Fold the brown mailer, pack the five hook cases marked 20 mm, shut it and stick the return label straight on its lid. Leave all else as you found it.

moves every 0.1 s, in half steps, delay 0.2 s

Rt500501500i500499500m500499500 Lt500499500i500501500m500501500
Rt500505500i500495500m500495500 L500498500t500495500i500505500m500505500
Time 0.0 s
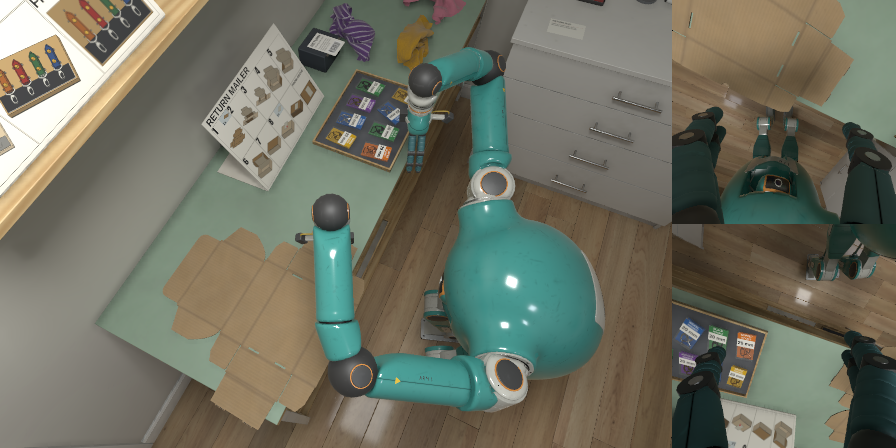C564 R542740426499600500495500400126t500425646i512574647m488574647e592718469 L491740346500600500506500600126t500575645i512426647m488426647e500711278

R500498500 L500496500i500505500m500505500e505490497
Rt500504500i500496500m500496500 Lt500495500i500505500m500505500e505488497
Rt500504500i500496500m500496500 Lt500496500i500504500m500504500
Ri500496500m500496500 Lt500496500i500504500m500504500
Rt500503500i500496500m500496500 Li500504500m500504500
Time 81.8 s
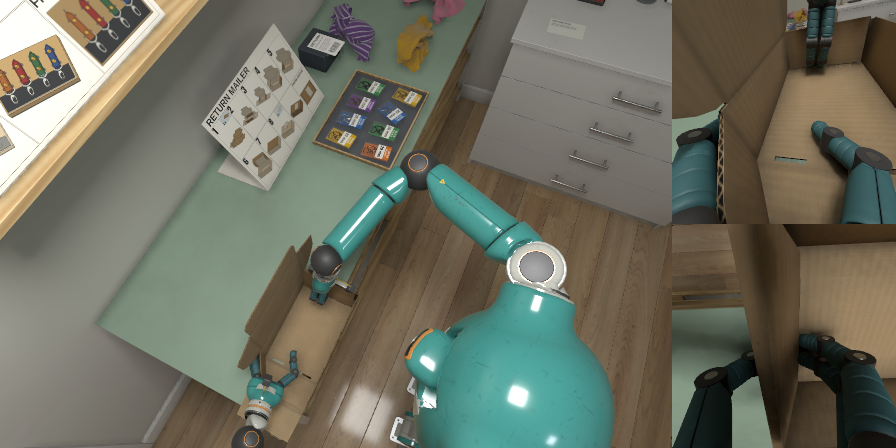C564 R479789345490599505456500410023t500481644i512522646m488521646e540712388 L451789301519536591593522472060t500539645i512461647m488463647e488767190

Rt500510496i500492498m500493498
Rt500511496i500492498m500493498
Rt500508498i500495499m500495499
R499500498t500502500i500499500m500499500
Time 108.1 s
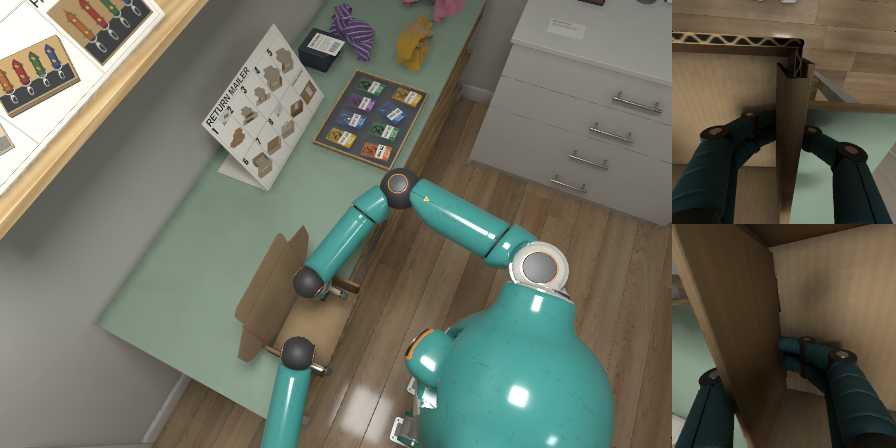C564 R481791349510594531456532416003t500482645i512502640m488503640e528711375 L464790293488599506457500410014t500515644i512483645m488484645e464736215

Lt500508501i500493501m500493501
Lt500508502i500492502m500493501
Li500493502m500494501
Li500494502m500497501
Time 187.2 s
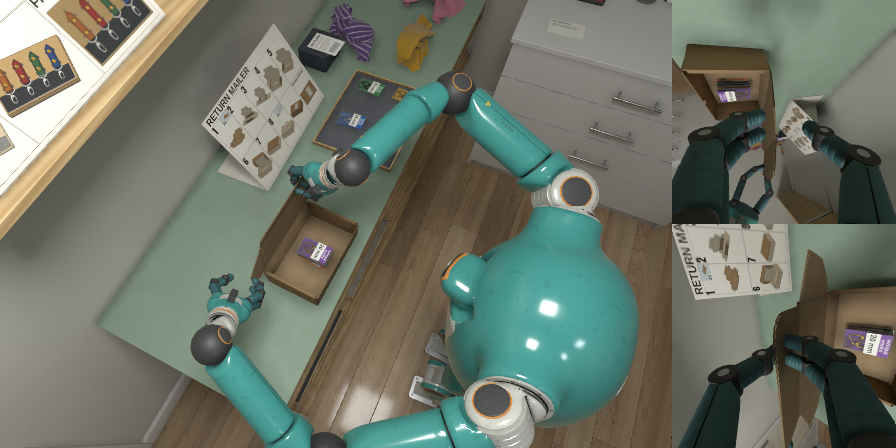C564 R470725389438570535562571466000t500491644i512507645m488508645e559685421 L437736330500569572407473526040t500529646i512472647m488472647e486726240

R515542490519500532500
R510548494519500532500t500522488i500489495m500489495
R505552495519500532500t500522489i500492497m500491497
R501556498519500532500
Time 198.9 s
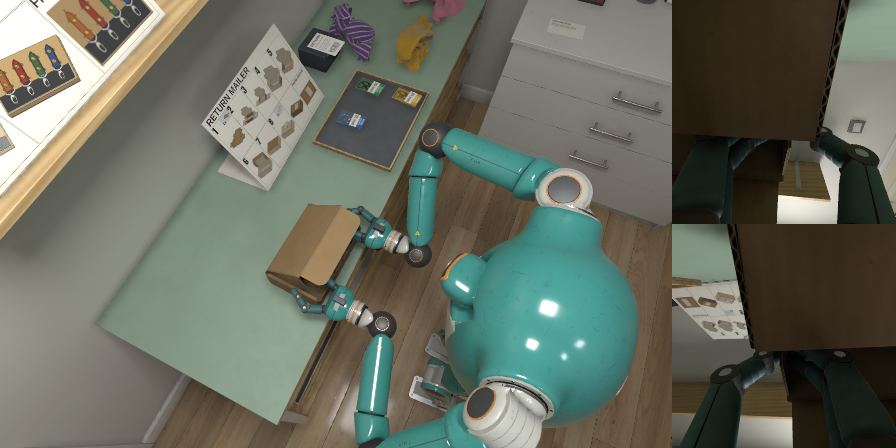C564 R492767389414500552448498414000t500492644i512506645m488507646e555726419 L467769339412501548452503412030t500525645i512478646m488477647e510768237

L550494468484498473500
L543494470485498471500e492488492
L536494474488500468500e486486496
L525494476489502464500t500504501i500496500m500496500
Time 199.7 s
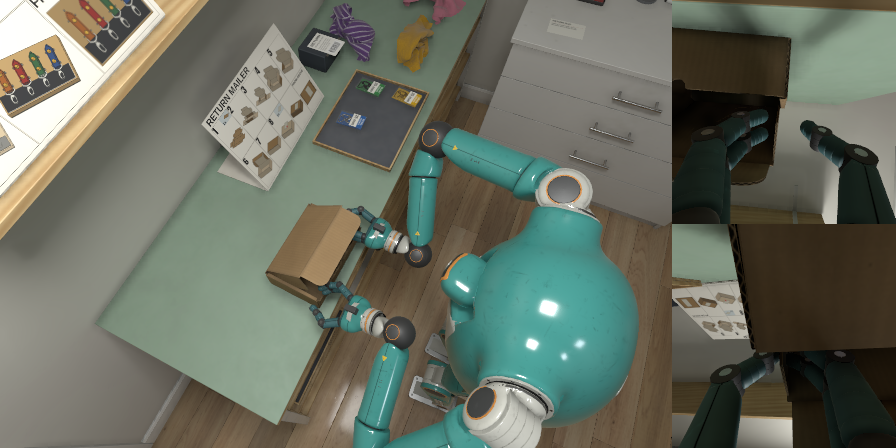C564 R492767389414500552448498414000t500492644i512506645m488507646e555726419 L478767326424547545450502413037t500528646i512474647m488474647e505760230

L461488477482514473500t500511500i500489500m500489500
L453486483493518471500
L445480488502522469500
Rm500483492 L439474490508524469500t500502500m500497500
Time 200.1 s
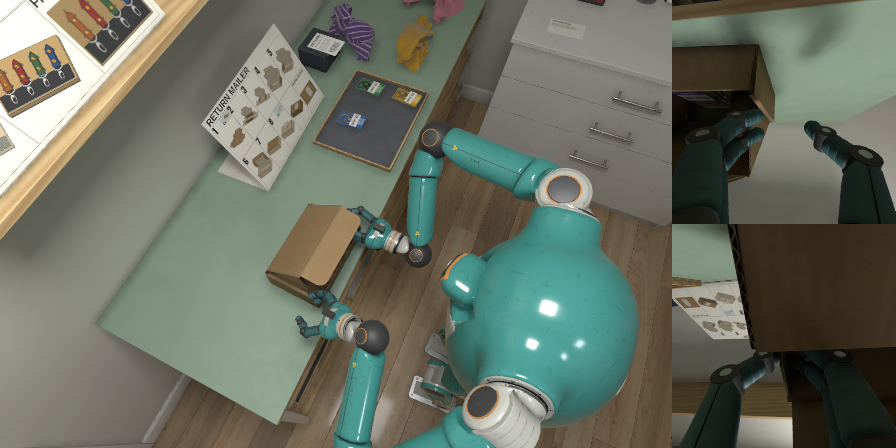C564 R492767389414500552448497414000t500492644i512506645m488507646e555726419 L471765321437565544443500418049t500534646i512467647m488468647e500749225

L436472493510524470500t500509500i500491500m500491500
L437474494510524470500t500514500i500486500m500486500
L445480496512524470500
L456486501512524470500t500502500i500498500m500498500
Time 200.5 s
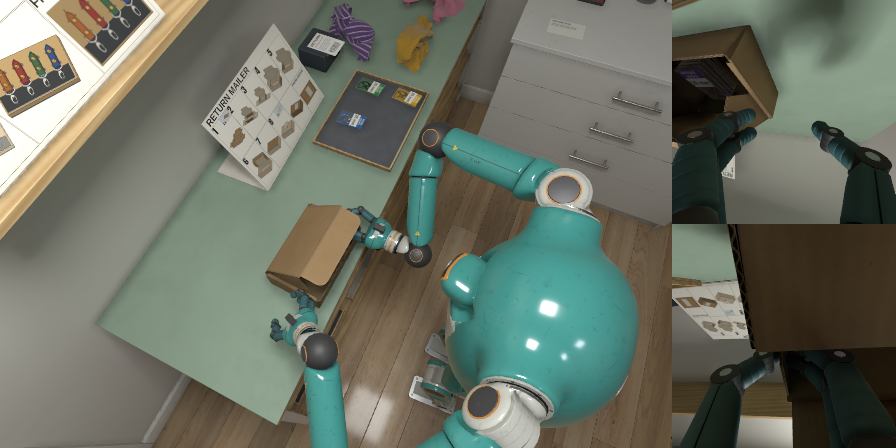C564 R492767389414500552448498414000t500492644i512506645m488507646e555726419 L456760320465574557430520431072t500545646i512456647m488456647e498734217

L469492517510524471500t500506500i500494500m500494500
L476496537510524471500t500512500i500487500m500487500
L482500561512524472500
L485502581512526472500t500501499i500499499m500499499
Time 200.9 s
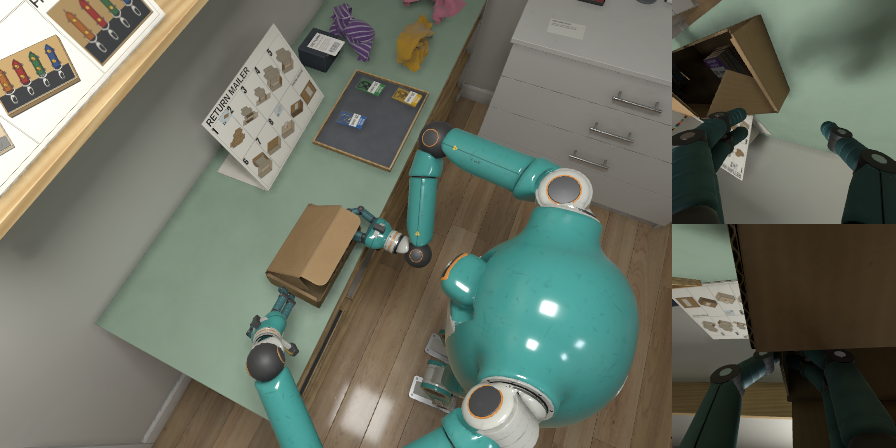C564 R492767389414500552448498414000t500492644i512506645m488507646e555726419 L449757324493574567426541447091t500555646i512446647m488446647e493734224

L486502592509526473500t500506499i500496499m500496499
L489502596509524473500t500508500i500493500m500493500
L495504590508520477500t500508500
L501512581507514483500
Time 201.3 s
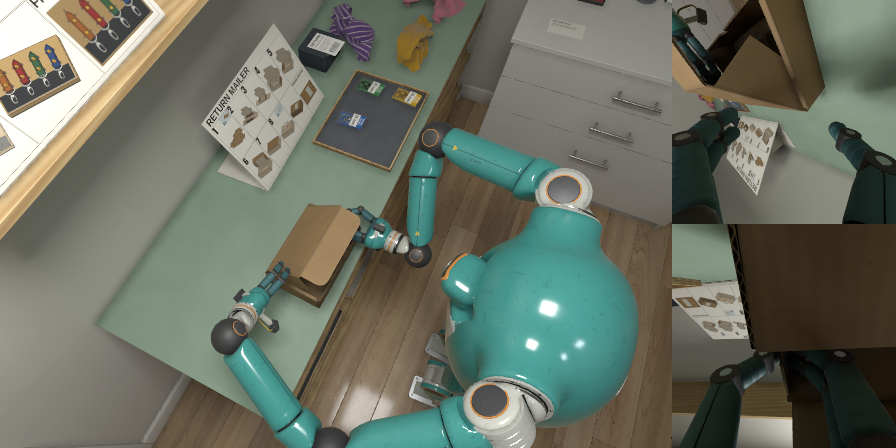C564 R492767389414500552448498414000t500492644i512506645m488507646e555726419 L447757340519568571427558464104t500561645i512440647m488440647e488735243

L514532574503508490500t500501500m500499500
L523552568
L526554552
L525546529498498501500t500497500i500503500m500503500
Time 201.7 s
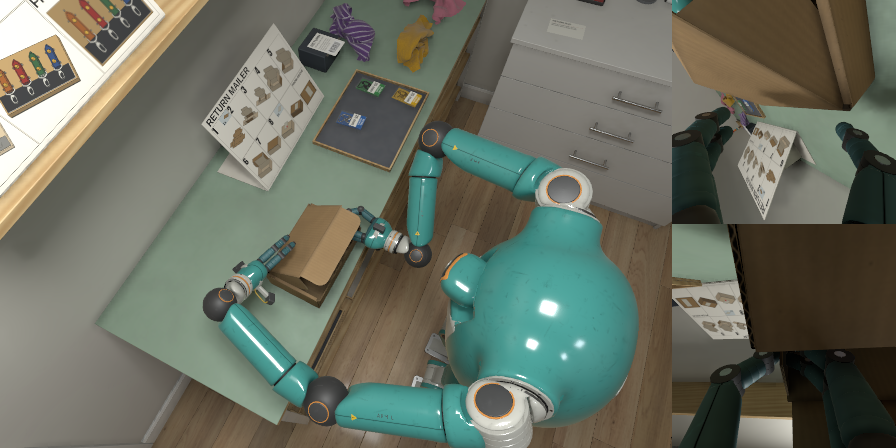C564 R492767389414500552448497414000t500492644i512506645m488507646e555726419 L451763360534562571431568473117t500568645i512434647m488434647e487735269

L523532508496498501500t500494501m500502500
L518520494496498501500t500498500
L512510493498498501500t500496501i500502500m500502500
Lt500493502i500506502m500505501
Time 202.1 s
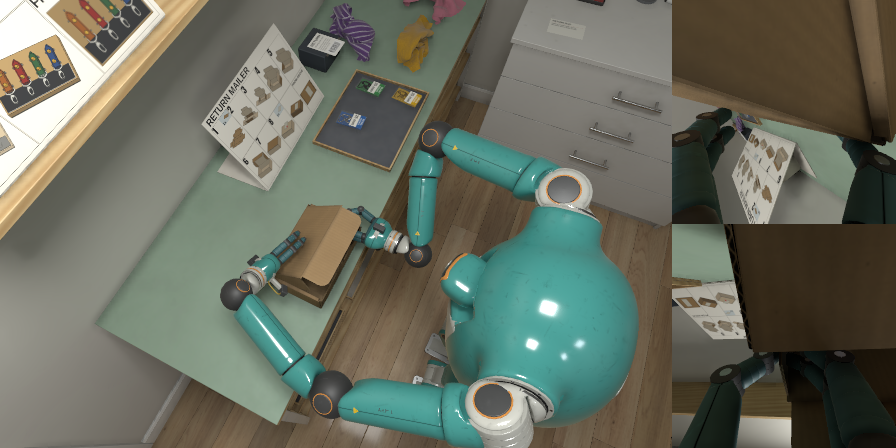C564 R493767389414500552448498414000t500492644i512506646m488507646e555726419 L456770363533564570431567471111t500564646i512435646m488436647e488739269

Ri500485492m500485493 Lt500491501i500509502m500506501
Lt500503499i500503500m500498499
Rt500516492i500488494m500488495 Lt500507498i500503500
Rt500506497i500496498m500496498 Lt500509498m500496499
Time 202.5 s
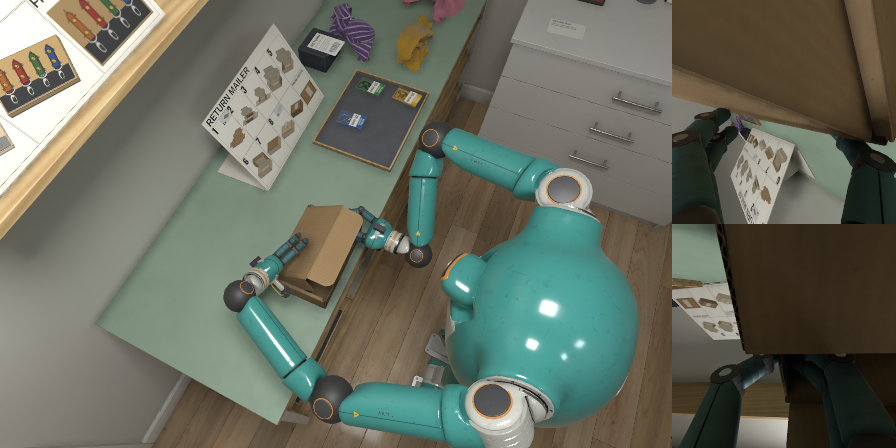C564 R493767389414500552448498414000t500492644i512506646m488507646e555726419 L456770363532564570432567471104t500558647i512434646m488440648e488740268

Rt500499500i500501500m500501500 Lt500504499i500504501
Rt500498500i500502500m500502500 Lt500501500
Rt500497500i500503500m500503500 Lt500499501i500505502
Rt500497500i500505500m500504500 Li500506502
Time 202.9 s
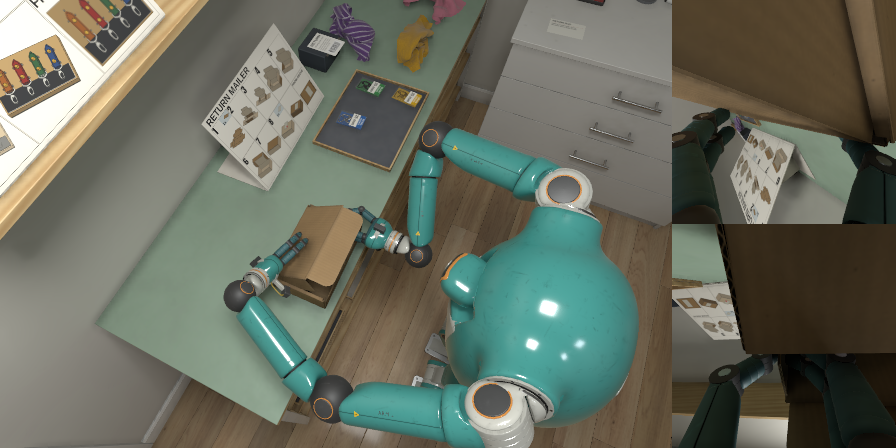C564 R493767389414500552448498414001t500489645i512508646m488508646e555726419 L456771363532564570432567470114t500566645i512434646m488436647e488740268

Rt500488500i500513501m500513501 Lt500499500
Rt500486500i500513501m500513501
Rt500491500 Li500507502
hold
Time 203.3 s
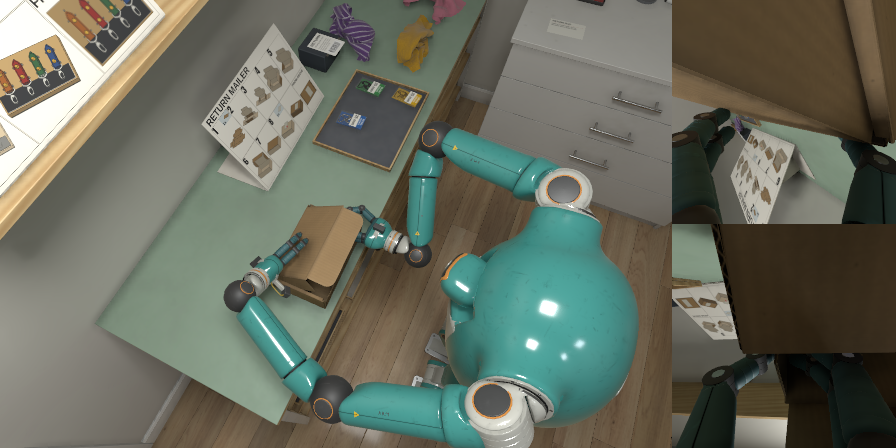C564 R492767389414500552448497414017t500482645i512516646m488516646e555726419 L456771363533564570432567471113t500565646i512434646m488436647e488740268

R504500499499500498500 Li500508502
R523496492495492486500
R541494486492486477500 Li500508502
R547492486487486472500e523460531
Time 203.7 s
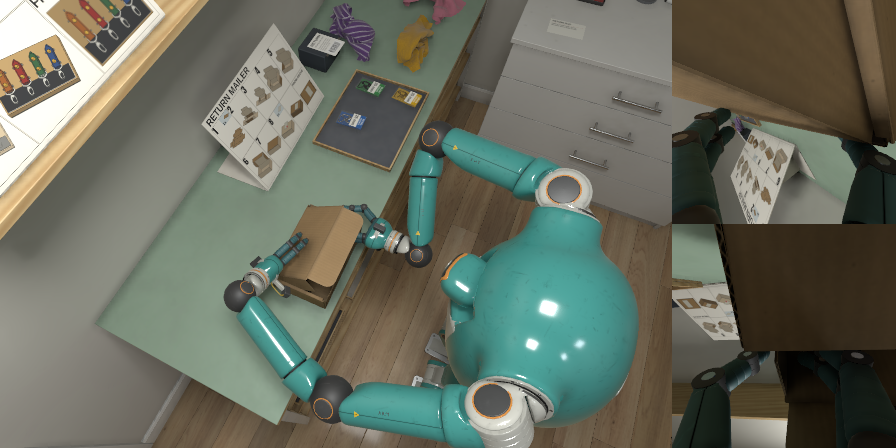C564 R494767388413505550450498413030t500476645i512523647m488523647e556724420 L456771363533564570432567471112t500565645i512435646m488436647e488740268

R545494487483490471500e523458529 Li500508502
R540492488481494470500
R535494495479498470500t500504500i500496500m500495500 L498504499498500501500
R529492524484500467500i500495500m500494500 Li500507501
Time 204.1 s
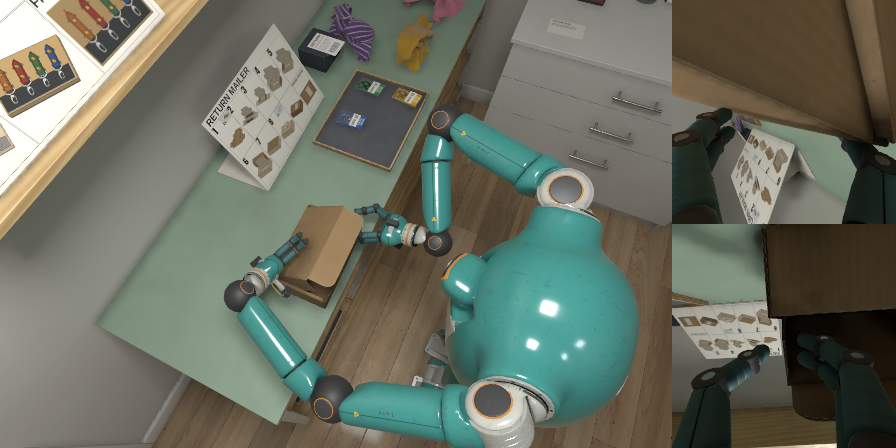C564 R504766385413529541457497410030t500476645i512523647m488523647e562716427 L456770363533564570432567471111t500565645i512436647m488436647e489740268

R525486554489498464500t500508500i500491500m500494500
R519474553489498464500t500504500i500495500m500494500e572408542
R514458535489500464500t500504500i500495500m500494500e560404524
R508430519487500462500t500504500i500495500m500494500e556400508 Li500505501
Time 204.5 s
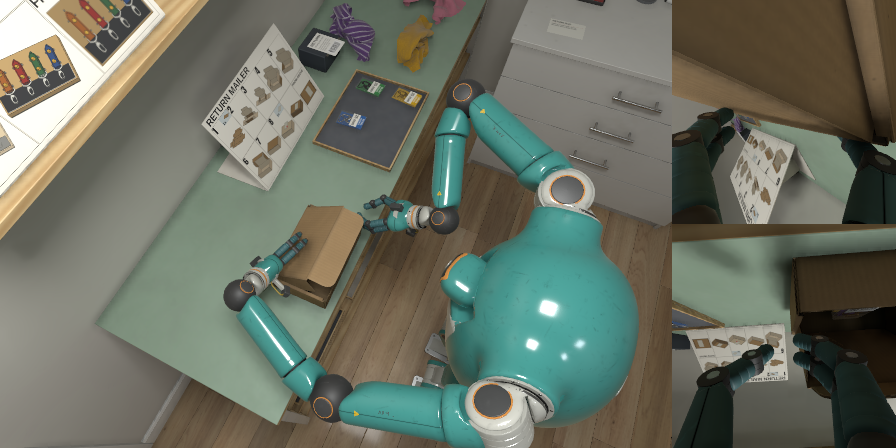C564 R510764392422551536457498410018t500482645i512516647m488517647e571707434 L456771363533564569432567470111t500565645i512438647m488436647e488740268

R500406508486500465500t500504500i500495500m500494500e554398500
R491408479487500478500t500505500i500495500m500494500e519418484 Li500504501
R478420449490500489500t500505500i500495499m500494499 Li500503501
R468448425493500494500t500505500i500495500m500495499
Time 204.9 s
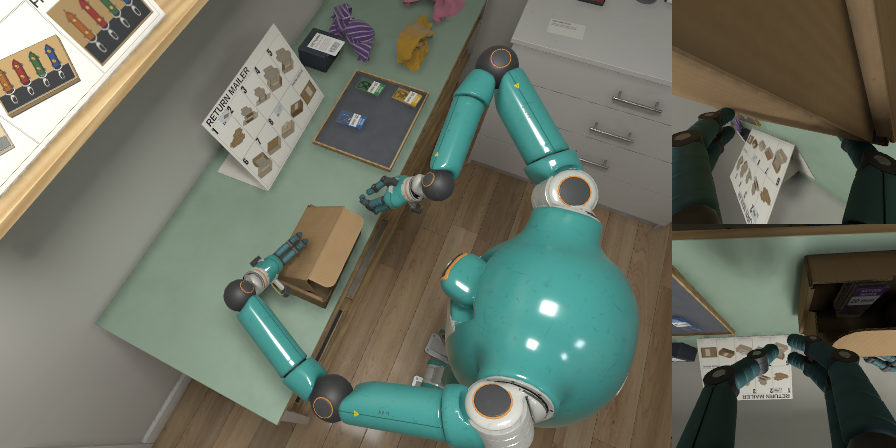C564 R511745393438573529457499410006t500487645i512510647m488509647e584681436 L456771363532564569432567470110t500565645i512439647m488436647e488740268

R462472409t500505500i500495500
R460494401t500505500m500498500 Li500503500
R461508397t500502499i500498499m500498499e403494414 Li500502500
R463516397502500501500t500509496i500493497m500492497
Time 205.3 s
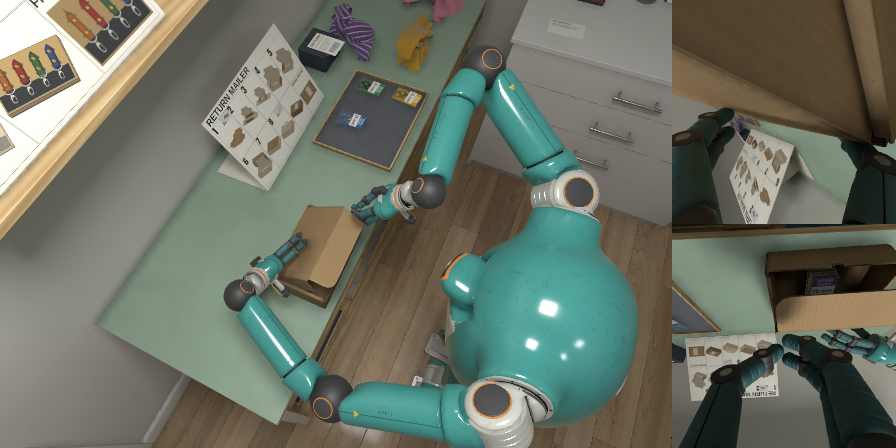C564 R503738374440575527457498410000t500493645i512505647m488505646e567676424 L456771363532565569432566470111t500565645i512438647m488436647e488740268

R466520402504500501500t500517491i500486493m500486493
R474524427504500501500t500521488i500483491m500483491
R484528459 Li500501500
R494536484m500485492
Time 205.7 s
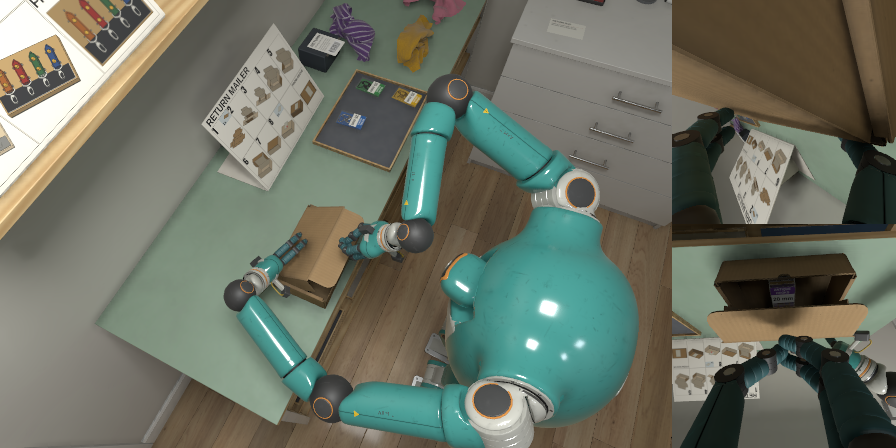C564 R496742355440575528457499410000t500497644i512502645m488502645e553676409 L456771363532565569431566470111t500565645i512438647m488436647e488740268

R497546497
R498548501
R495546503 Li500500501
R488542507
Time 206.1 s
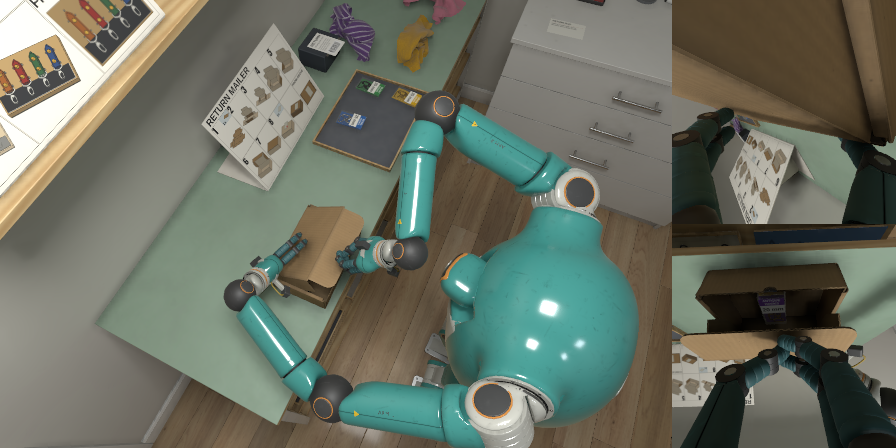C564 R494751352440574529457500410000t500498643i512501645m488501645e546683403 L456771363532565569431566470111t500565645i512438647m488436647e488740268

R479538511 L501500498
R469534515e496516501 L503498497499496502500i500499499
R469530515 L507500496499494504500i500499499
R481524509 L511502497498500506500
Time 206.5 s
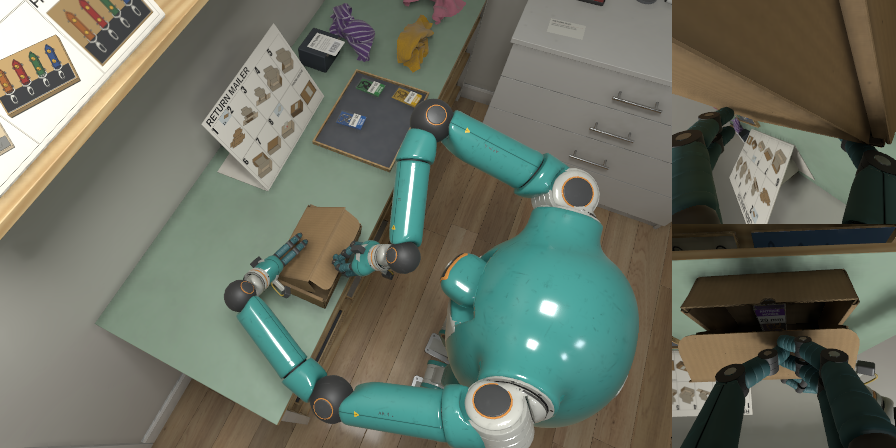C564 R490759354440574529457500410000t500498643i512501645m488500644e545688403 L456771362531565569431565469112t500566645i512438647m488436647e488740266

R493522502 L511504497496506507500t500498501i500499500
R501522498m500488494 L511506499495508511500t500497501
R505522497 L511508499495508511500
R505518495 L511508499495510511500t500496501
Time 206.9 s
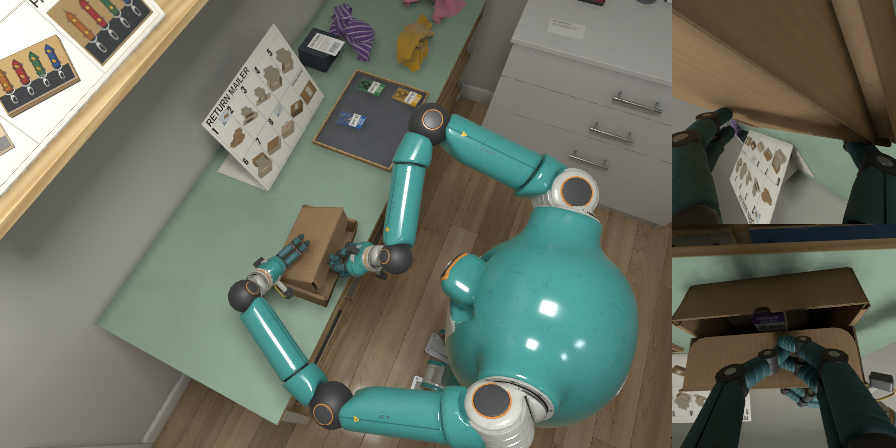C564 R489764355440574529457500410000t500497643i512501645m488499644e544691403 L457771361528568567426560470114t500567645i512436646m488436647e488741265

R507516496 L509508498493510513500
R509516496 L509510498490510514500t500496501
R507514496 L511510499490510514500t500497501
R503506497m500487493 L508508500
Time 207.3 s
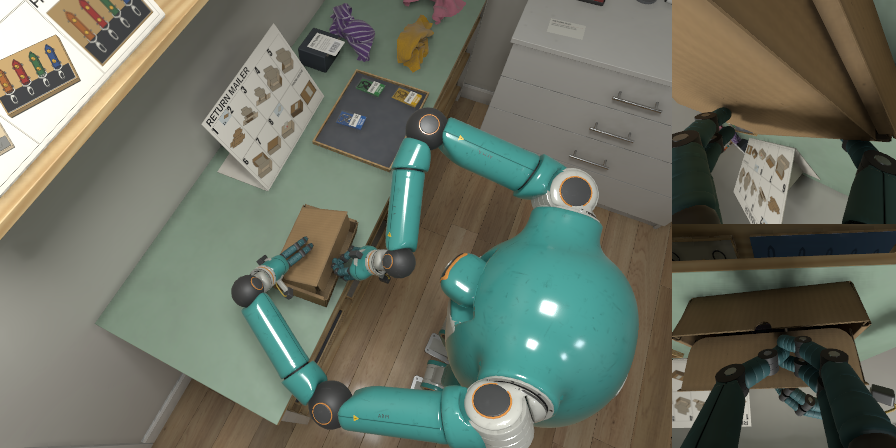C564 R490768354440574529457500410000t500498643i512501645m488500644e543694402 L458772361527573563421554472112t500565645i512435646m488436647e488740265

L506506500497504503500i500502501
R498498499 Li500503501
hold
hold
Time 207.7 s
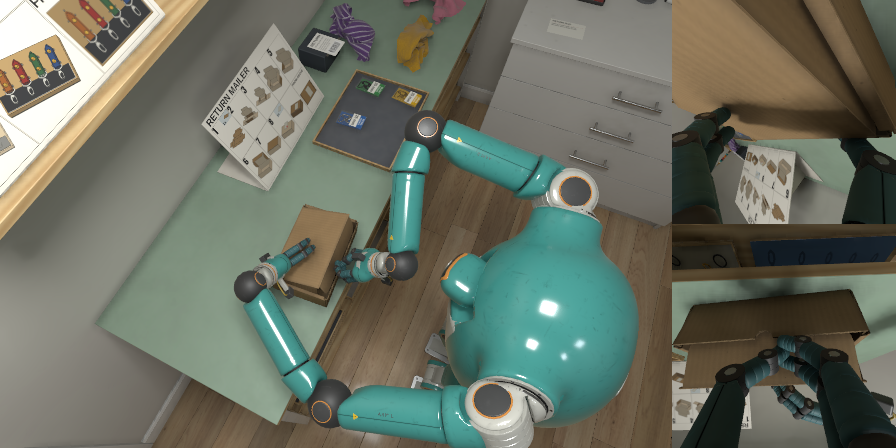C564 R492770353440574529457500410000t500498643i512501645m488500644e542695402 L459773361525576560417549473111t500564646i512435646m488436647e487738265

Lt500499501i500504501
R498488499
R502466499
R506454500504496499500 L504508499494502507500i500505501
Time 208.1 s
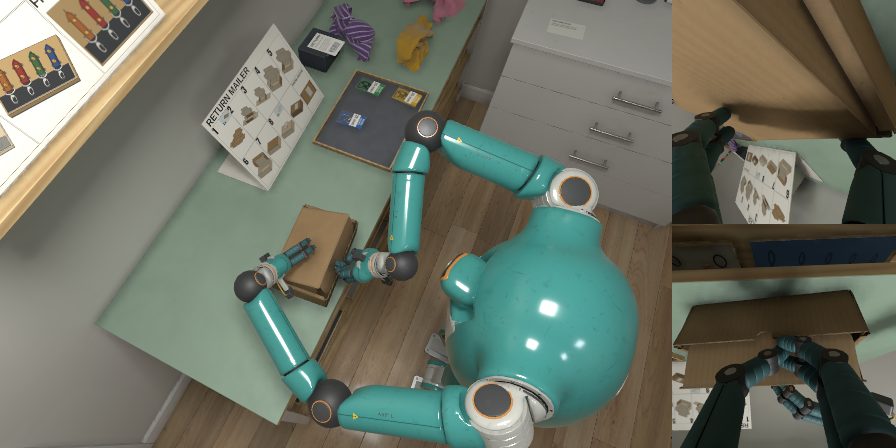C564 R492769353440574529457500410000t500498643i512501645m488500644e542695402 L459773361525576560417549473112t500565646i512435646m488436647e487739265

R509470504513486497500 L503514497485504517500t500499500
R509486513522476495500t500516490i500487493m500488493 L501520496477506525500t500500499i500506501
R507494522524472494500t500508495i500495497m500495497 L502524499473510526500e493474517
R506496531524472494500t500496500i500505500m500506500 L502522501475510522500i500507501e494474521
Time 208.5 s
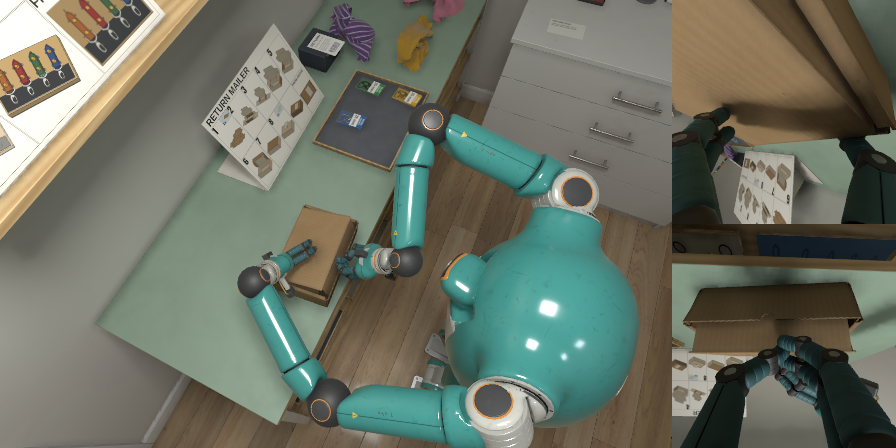C564 R494763354438573530466509406000t500498643i512501645m488500645e544689403 L459775360519583552412538471111t500563646i512434646m488436647e487737266

R508500541524472494500t500490502i500510502m500510502 L500514500486508513500t500501500i500507502
R508498548524472494500t500490502i500509502m500510502 Lt500501500i500507502
R507498553524472494500t500490502i500509502m500510502e531472533
R506498557524472494500e535472534 Li500508502
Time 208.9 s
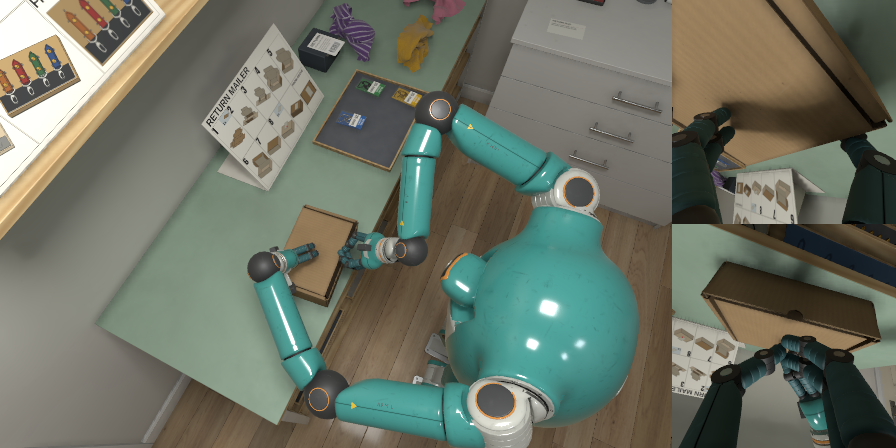C564 R495762363435570529487528405002t500490645i512509646m488509646e549684408 L459777360513590542408527472112t500564646i512435646m488436647e486733269

R507498562524472496500i500504500e538476537
R508500564526474496500t500496500i500505500m500504500 Li500508502
R509500567528478497500 Li500509502
R508498570527482499500
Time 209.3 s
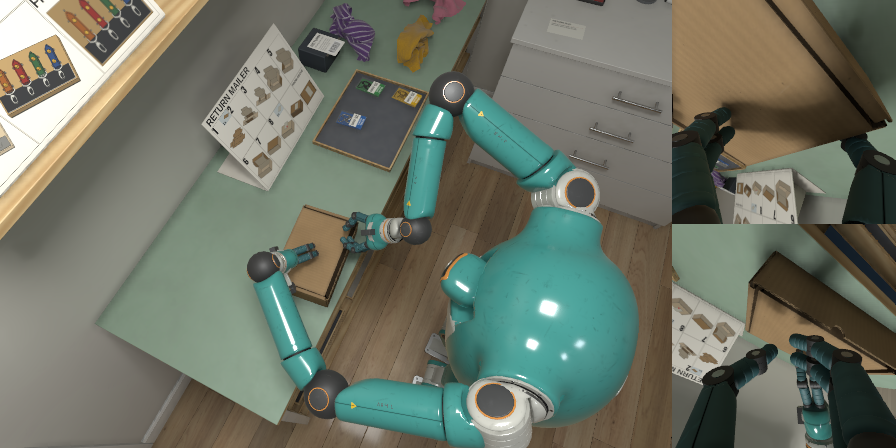C564 R497762376432567529508546411014t500484645i512515647m488515647e557679416 L459777360514590542408527472112t500565646i512435646m488436647e486733269

R509498583526486503500
R510498594528490505500t500497500i500503500m500503500 Li500509502
R512498603530492506500
R511500606528492505500t500498500 Li500510502
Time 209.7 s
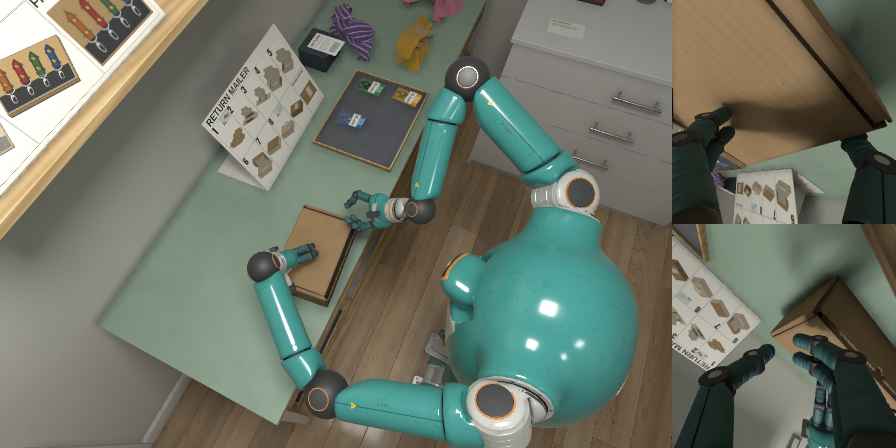C564 R499761394428560534517563424020t500481645i512518647m488518647e566677424 L459777360514590542408527472112t500565646i512435646m488436647e486733269

R511500606526492505500e576526557
R513500607526492505500t500497500i500503500m500504500e588540560
R513500609527492507500e591544555 Li500510502
R511502608527492507500e584536543
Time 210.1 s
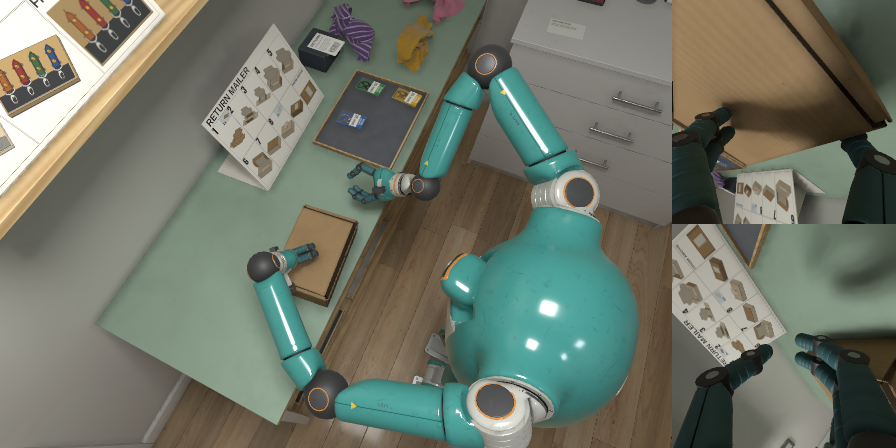C564 R502761418424550541519578440025t500478645i512521647m488520647e583682436 L459777360514590542408527472112t500565646i512435646m488436647e486733269

R511506606528490505500e578536533 Li500510502
R512508604530490506500e568532524
R512514604529492508500
R512520603527492507500 Li500511502
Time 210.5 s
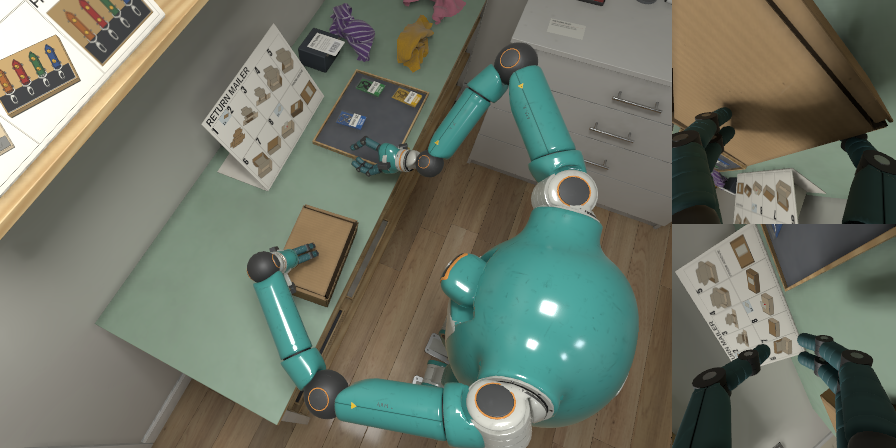C564 R505761441419537545519590460030t500476645i512523647m488523647e600690443 L460777360514590542408527473111t500565646i512436646m488436647e486733269

R512528603528490505500
R512532603528490505500
R512534603528492505500e503536505
R509530585523492506500e491532504
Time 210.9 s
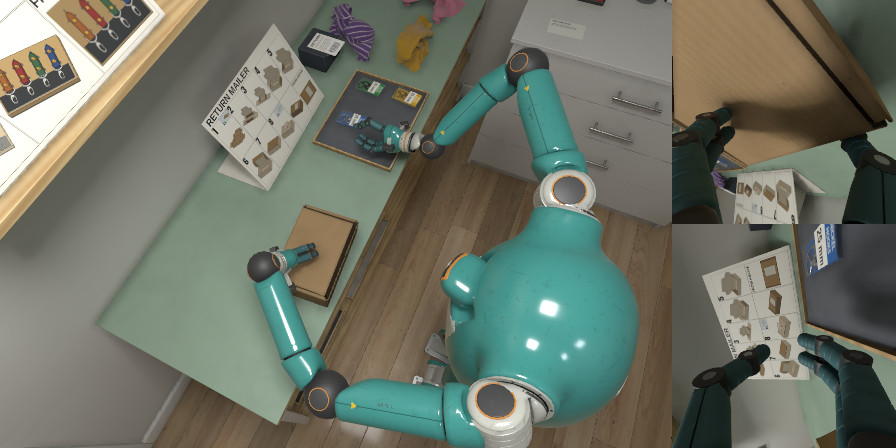C564 R508767464414524546517597481030t500476645i512523647m488523647e606697446 L460777360514590542408527473111t500565646i512436646m488436647e486733269

R503516544512496503500
hold
R498494499
hold
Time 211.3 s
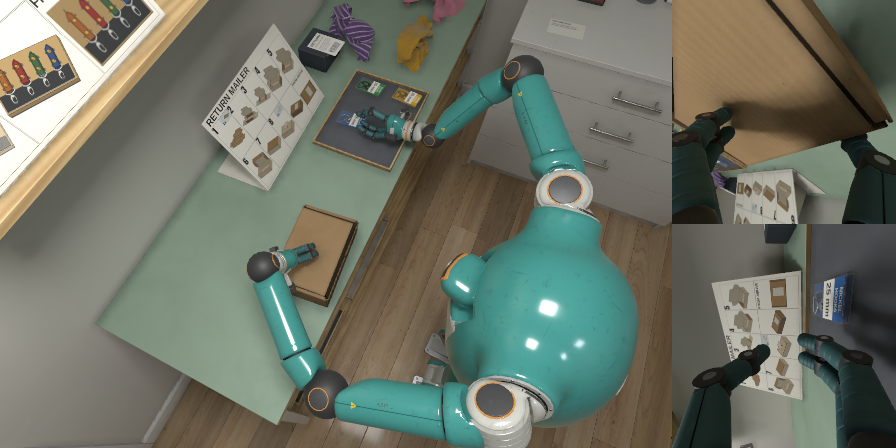C564 R510770476413518545516598492030t500476645i512523647m488523647e605701446 L460777360514590542408527473111t500565646i512436646m488436647e486733269

L499496496i500511503
L496472484499500504500
L493452480
L497454487499498504500i500497499
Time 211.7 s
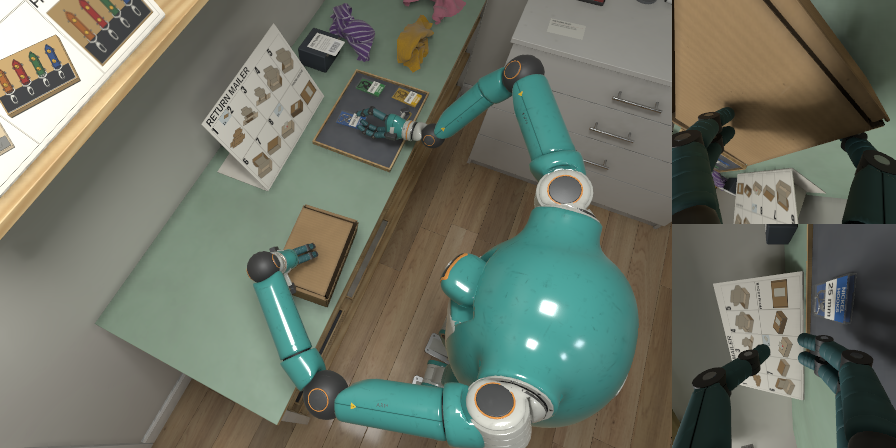C564 R510770476413518545516598491030t500476645i512523647m488523647e605701446 L459775359513590542408526472108t500565646i512443648m488436647e485732268

L502468494498498506500t500499500i500494498m500501500
L501474498498500506500t500493501i500498499m500505501
L501476498499500504500t500494500i500500499m500505500
L501478496499500504500t500495500i500502499m500505500
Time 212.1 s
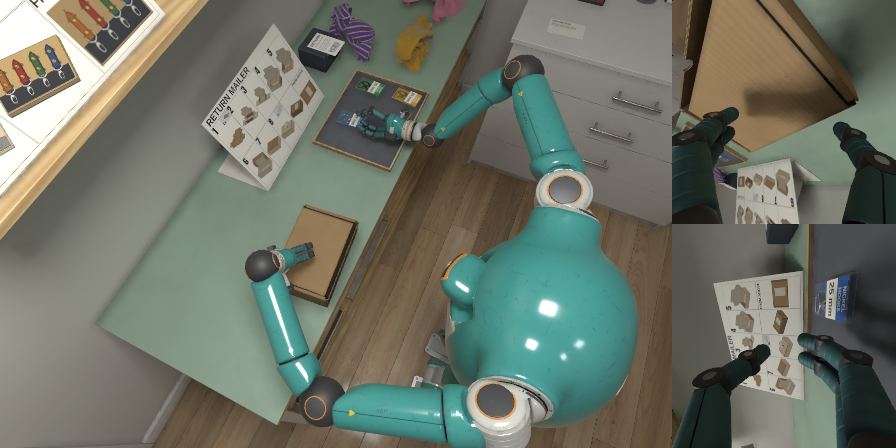C564 R510770476413518545515598492030t500476645i512523647m488523647e605701446 L459767357509591541407523471108t500564646i512442648m488437647e484729266

L501480496499498504500t500497499i500502499m500504499
L502482499499498504500i500503500m500504500
L502484499498500506500t500492500i500509500m500510500
L502486499498500506500t500491500i500510500m500511500
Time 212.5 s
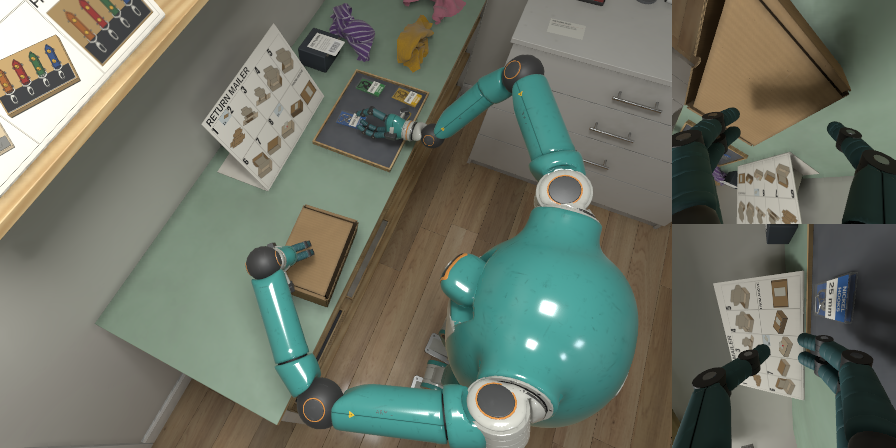C564 R510770476413518545515598492030t500476645i512523647m488523647e605701446 L459762356506591541406519470096t500557645i512444647m488444646e484726265

L502488499499498504500t500491500i500511500m500512500
L502490499499498504500t500493500i500511500m500511500
L504492499499500504500t500495500i500512500m500512500
L504494499499500504500t500494500i500512500m500512500
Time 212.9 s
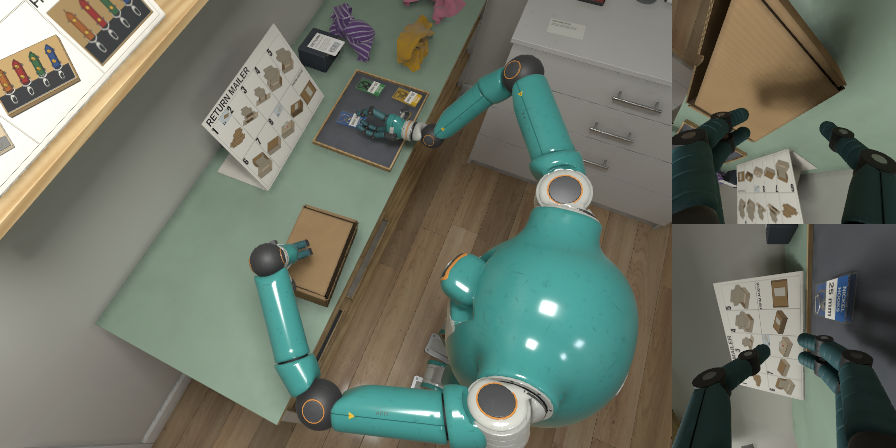C564 R510770476413518545516598492030t500476645i512523647m488523647e605701446 L459759356502592540406515469073t500547646i512457647m488457647e483724264

L504494499498498506500t500493500i500512500m500512500
L506494500t500491500i500512500m500512500
L506496500497500503500t500495500i500506500m500505500
L508498500499500504500t500495500i500506500m500505500
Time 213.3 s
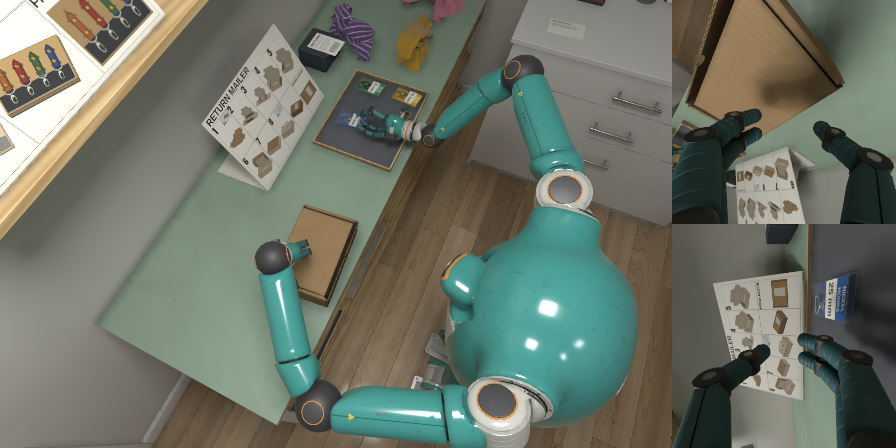C564 R510770476413518545516598492030t500476645i512523647m488523647e605701446 L460758355498592539406512468051t500539646i512471647m488471647e483724263

L508500500499500504500t500495500i500506500m500505500
Lt500495500i500506500m500505500
Lt500495500i500506500m500505500
Lt500495500i500506500m500505500
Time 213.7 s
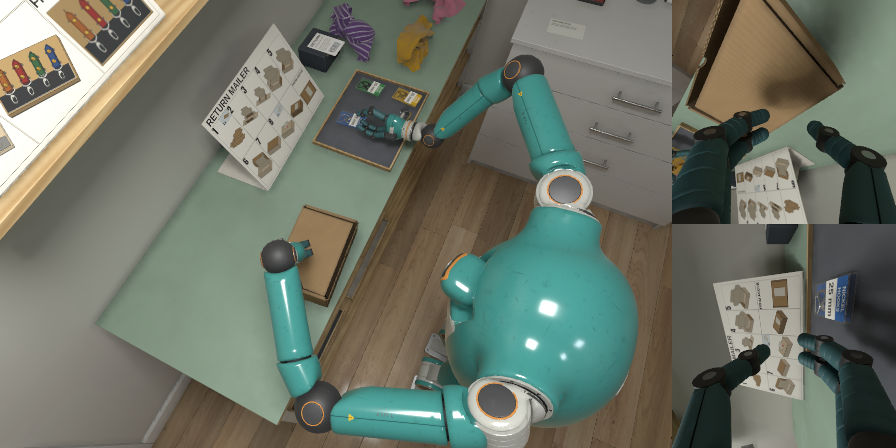C564 R510770476413518545516598492030t500476645i512523647m488523647e605701446 L462757355496592538406509468039t500534646i512477647m488477647e483723263

Lt500495500i500506500m500505500
Lt500495500i500506500m500505500
Lt500495500i500506500m500505500 B502497500
Lt500495500i500505500m500505500 B504493500
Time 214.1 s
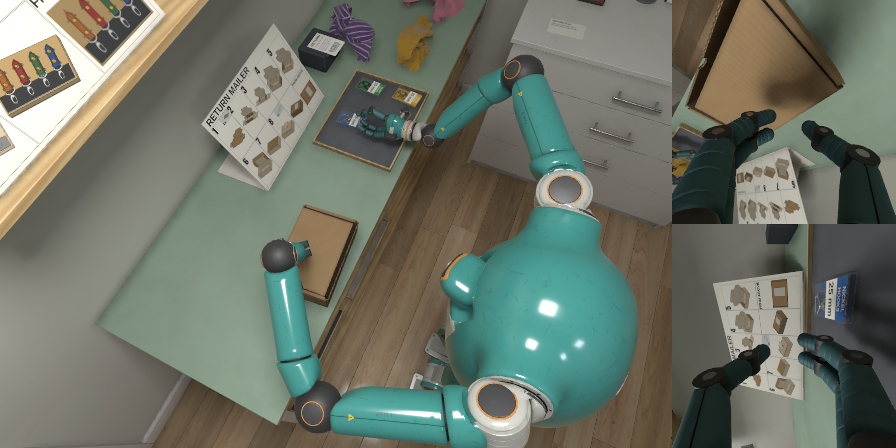C564 R510770476413518545516598492030t500476645i512523647m488523647e605701446 L462757355496592538406509468027t500528646i512484647m488482647e483723263

Lt500495500m500505500 B507488500
Lt500495500m500504500 B510484500
Lt500495500 B512480500
Lt500495500 B514476500
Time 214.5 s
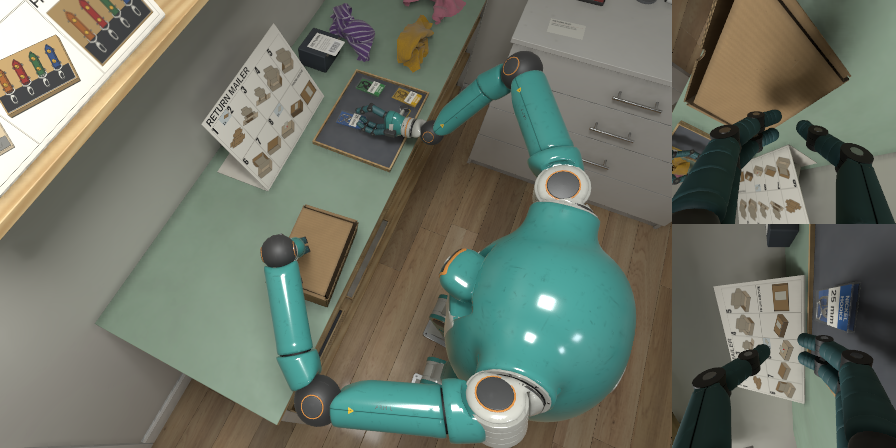C564 R509770481413518545516598492030t500476645i512523647m488523647e605701451 L461757361496592538406509469015t500521646i512490647m488488647e482723268

Lt500495500 B516472499
Lt500495500 B518469499
Lm500501500 B520467500
Lt500497499i500503499m500503499 B521466500
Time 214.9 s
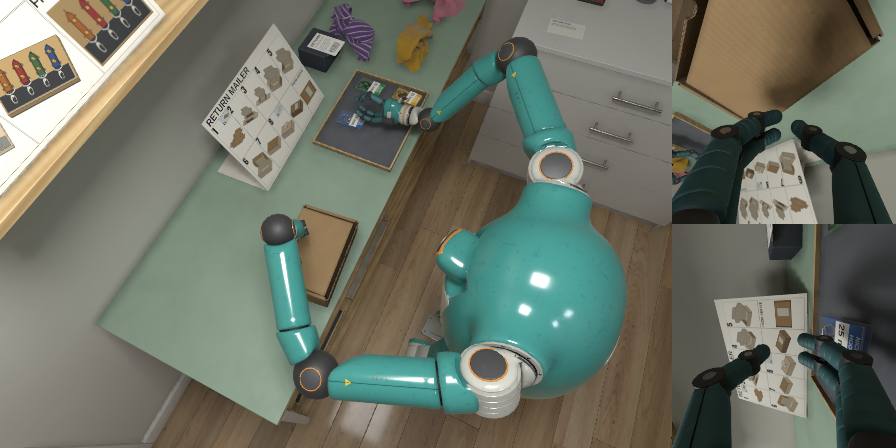C564 R509770495413518546516598492030t500476645i512523647m488523647e604701465 L460757374496592538405509469008t500515646i512490647m488490647e481723282

Lt500499500i500500499m500501500 B522464500
Lt500498500m500499500 B522463500
Li500499500m500499500 B522463500
B522463499
